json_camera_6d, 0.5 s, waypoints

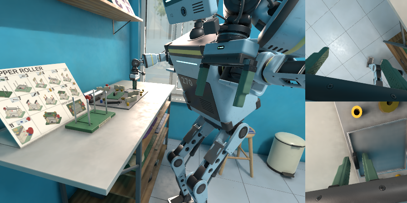R -156 -121 1407, -5 95 32, -25 30 -92, 26. L 153 -14 386, -18 97 16, -42 -23 88, 110. Base. Camera 370, 4 -95 -32
{"right": {"position": [-0.156, -0.121, 1.407], "rotation": [0.967, 0.129, -0.221, -0.250, 0.295, -0.922], "gripper": 0.026}, "left": {"position": [0.153, -0.014, 0.386], "rotation": [-0.891, -0.094, -0.444, -0.415, -0.227, 0.881], "gripper": 0.110}, "base": [0.000, 0.000, 0.000]}

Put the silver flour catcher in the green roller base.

{"right": {"position": [-0.156, -0.129, 1.404], "rotation": [0.967, 0.129, -0.220, -0.250, 0.295, -0.922], "gripper": 0.000}, "left": {"position": [0.153, -0.014, 0.386], "rotation": [-0.891, -0.094, -0.444, -0.415, -0.227, 0.881], "gripper": 0.110}, "base": [0.000, 0.000, 0.000]}
